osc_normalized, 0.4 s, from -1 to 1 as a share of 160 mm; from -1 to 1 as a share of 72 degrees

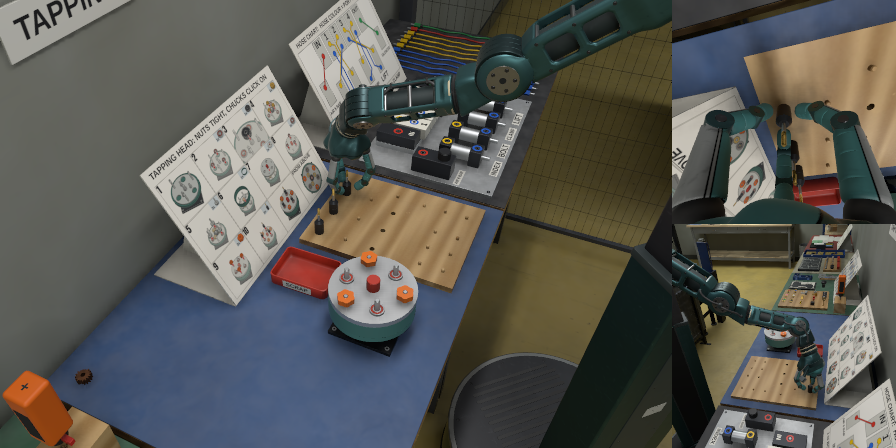R 423 423 30, 0 0 -100, -100 -8 0, 31, tips 0 -24 152, 21 12 153, -20 12 152. Base. Camera -535 771 846, 70 -23 -68, -32 -95 -1

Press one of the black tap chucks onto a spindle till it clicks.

[-0.001, 0.000, -0.017, 0.000, 0.000, 0.000, 0.62, 0.000, 0.013, 0.006, -0.022, -0.015, 0.005, 0.006, -0.011, 0.005, 0.000, 0.000, 0.000]
